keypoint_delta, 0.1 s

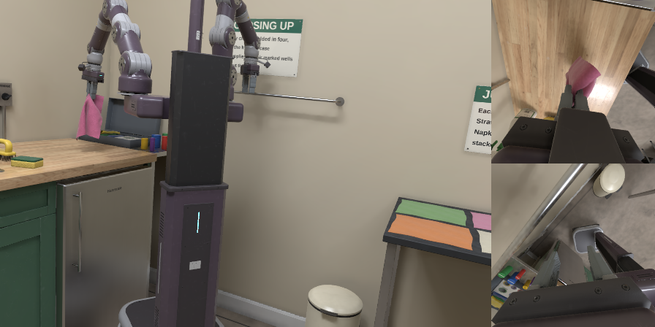R 13 -2 1959, 0 100 0, 51 0 -86, 54. L -735 92 1930, -10 99 4, 89 10 -43, 9. Base. Camera 1270, 2 18 98, 100 -9 0

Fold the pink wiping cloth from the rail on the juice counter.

R500500500500500500500500500 L515500520496499502505500499 B500502520
